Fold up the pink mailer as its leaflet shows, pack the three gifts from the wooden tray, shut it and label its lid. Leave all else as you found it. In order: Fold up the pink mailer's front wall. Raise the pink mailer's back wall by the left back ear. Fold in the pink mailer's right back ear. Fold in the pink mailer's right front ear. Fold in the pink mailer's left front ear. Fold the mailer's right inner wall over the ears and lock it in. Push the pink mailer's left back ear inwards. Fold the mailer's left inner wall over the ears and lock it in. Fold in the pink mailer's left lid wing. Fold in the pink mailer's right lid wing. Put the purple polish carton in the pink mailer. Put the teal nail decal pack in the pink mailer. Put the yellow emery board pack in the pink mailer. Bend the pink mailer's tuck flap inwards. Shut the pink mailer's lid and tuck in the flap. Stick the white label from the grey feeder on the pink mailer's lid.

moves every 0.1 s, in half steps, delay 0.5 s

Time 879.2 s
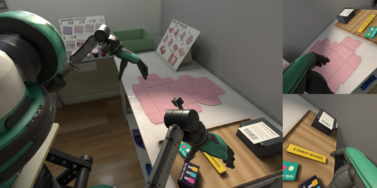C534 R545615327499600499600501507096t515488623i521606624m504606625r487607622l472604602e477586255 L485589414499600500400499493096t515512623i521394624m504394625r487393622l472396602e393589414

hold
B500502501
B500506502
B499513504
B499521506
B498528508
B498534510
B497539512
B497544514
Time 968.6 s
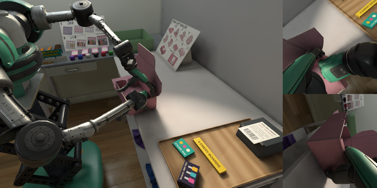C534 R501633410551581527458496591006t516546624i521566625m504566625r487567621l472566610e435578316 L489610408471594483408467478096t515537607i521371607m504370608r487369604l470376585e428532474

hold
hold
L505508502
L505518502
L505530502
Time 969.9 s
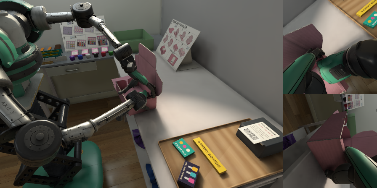C534 R501633410552581527459496591006t516546624i521566625m504566625r487567621l472566610e435578316 L489613408474595484407470477096t515537607i521371607m503371607r487369604l469376584e428534474

L503528501496502513500m502496501
L503532501497502515500
L503536501496502518500
Lm503495502
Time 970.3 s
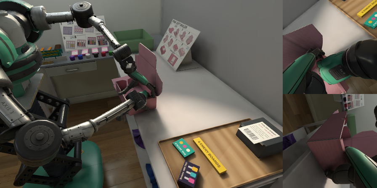C534 R501633410552581527459496591006t516545624i521566625m504566625r487567621l472566610e435578316 L490613408475596484407472477096t515537607i521371607m503372608r487369604l469376584e428533474

hold
hold
L501534506
Lm497497504
R504538498 L499522507497498521500
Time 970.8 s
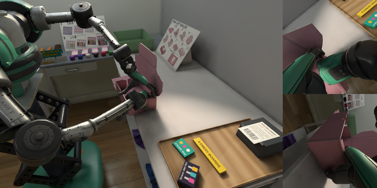C534 R500634410553581526459497591007t514543624i520565624m504565624r487567621l472566610e434578316 L490614408474595484407471478096t515537607i521371607m507370606r487369604l469376584e428534473

R504530498 L494504510497498526500m495498504
R504520500 L492486511496498527500m494499504
R504512498 L491470509497498521500m493502503e498486505
R504506498499498503500 L491468505m494504502e499482503
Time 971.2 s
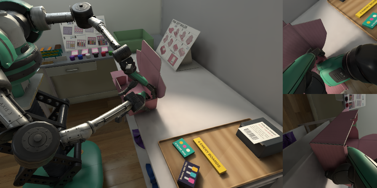C534 R501634410555579527459498591007t515543624i519565624m504565624r487567621l472566610e434578316 L490614407475596484406472478096t515537607i522370607m509369606r487369604l469376584e428534473

R504504500498498510500 L496478500m499503498
R504504503497500517500 L498494501498500505500m501502498
R504502503497500520500
R504502503497500521500t501509496i500496499m500497499 Lm501500499
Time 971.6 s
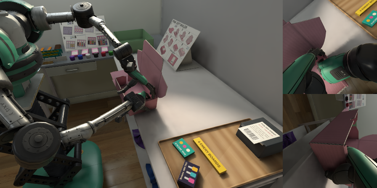C534 R501634410555579526459498591007t515543624i520565624m504565624r487567621l472566610e434578315 L488611408467593483409464478096t515537607i521370607m505365610r487369604l469376584e428533475

R504500503497500521500l500499499
R503500501497502517500
Rl500498500 Lm500503501
Rl500499500
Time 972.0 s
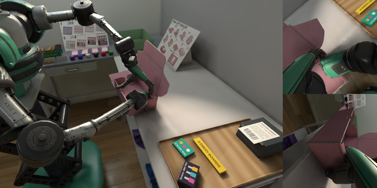C534 R501634410550583525459497591006t515545624i520566625m504566624r487567621l472566610e435578316 L487607409464592483411461478096t515537607i521370607m503369609r487369604l469376584e428531475

R502502499501500502500 Lm500505502
Lm500506503
hold
Rt501506498i500496499m501498500 L495498503500502500500m499507503
